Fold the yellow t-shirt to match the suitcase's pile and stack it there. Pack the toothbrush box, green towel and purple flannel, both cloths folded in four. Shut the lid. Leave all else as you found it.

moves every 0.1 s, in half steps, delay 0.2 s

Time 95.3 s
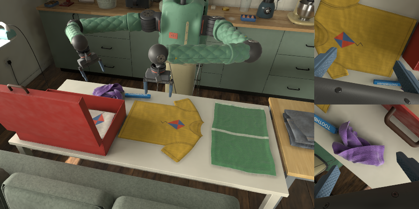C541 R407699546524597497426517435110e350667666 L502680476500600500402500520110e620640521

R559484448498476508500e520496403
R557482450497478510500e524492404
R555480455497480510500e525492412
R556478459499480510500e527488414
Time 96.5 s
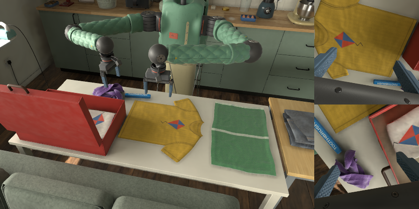C541 R438690519505600501458503409110e363659620 L502680476500600500402500520110e619640522

R519488491498494504500
R516490493498496504500
R510492497
R506494500
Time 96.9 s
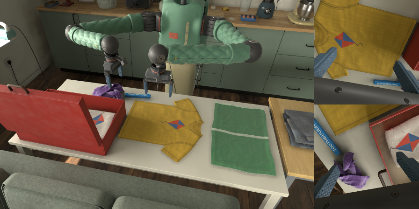C541 R443687516501600500463501407110e366656614 L502680476500600500402500520110e619640521

R502496502500498500500
R502496502
R502496502500500500500
hold
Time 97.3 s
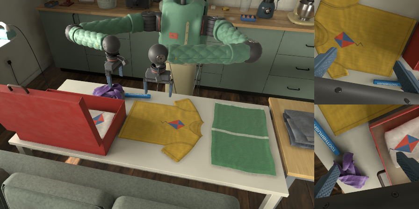C541 R443687516500600500464500407110e367656613 L502680476500600500402500520110e619640521

R510496497500498500500 L508498505
R519496489500494500500 L517502515500498500500
R535498476500488500495e525502456 L532506524500496500495
R550498465500482500500e535498444 L546512535500494500500
R565500456500476500490 L557516545500492500490
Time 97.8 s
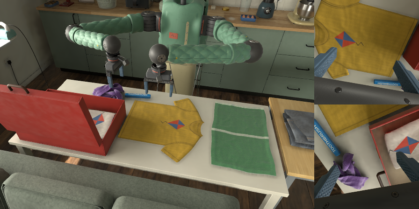C541 R445687514500600500466500406110e368656611 L503680477500600500402500519110e621641522

R575504447500472500500 L565524552500492500500
R579504441498470500495 L565520552500490502495
R579508443498470500500 L563524552500490500500e563518514
R579510445498468500495 L561526552502490500495e557518515
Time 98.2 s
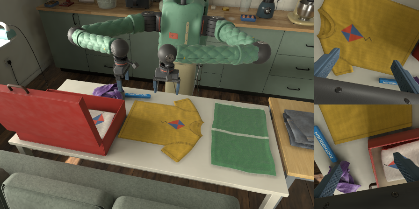C541 R457688505500600501481501402100e376655598 L514684485500600500401500514100e634643524

R581512443500468500500 L559526550502490500500e553520515
R579514445500468502495 L557530547500490500495
R579516445498468500500e574506431 L553528543500490500500
R579518445498468500495 L551530541500490500495
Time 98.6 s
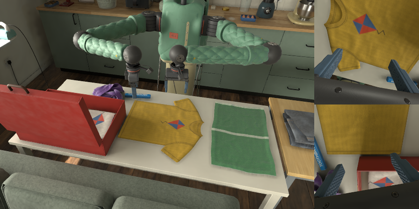C541 R473690492500600500504500400090e389656584 L527690496500600500400500507090e649646528

R577518447498468500500 L547530539500490500500
R579522447498466500495 L542532537502490500495
R575522447498468500500 L536532534502490500500
R577524447500466500495e591514442 L534534532500490500495
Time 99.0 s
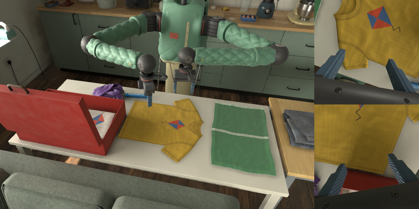C541 R491695480500600500529500404080e404657570 L538697505500600499400500499080e661650532

R577524449500468500500e589512448 L530536528500490500500
R577526449498468498496e591514450 L526536526500490500496
R577530449498470498500e595516454 L521532523500492500500
R573530451498474500497 L517530519500494500497
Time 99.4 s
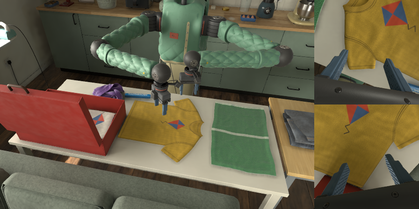C541 R507700469499600501551501414070e420658560 L545705511500600500400500492070e669654536

R577532453498476500500 L515528517
R571538456498476500496 L513530517500496500496e510516505
R568544458498476500500 L511532515500494500500
R560554462498474500496 L509540513500494498496
